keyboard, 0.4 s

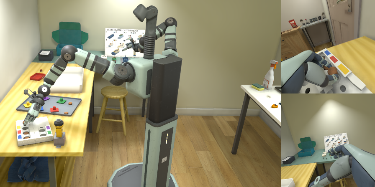R -80 599 2170, -85 42 31, 25 -20 95, 81, tips 13 -10 103, 18 89 104, 3 90 105, -11 90 102. L -585 847 1396, -52 84 -15, -27 1 96, 12, tips 14 -21 104, 13 -53 106, 6 -38 53, -8 -36 47. Base. Camera 911, 3 41 91, 100 -7 0

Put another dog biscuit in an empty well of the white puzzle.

L> a1 f23 s1 x12
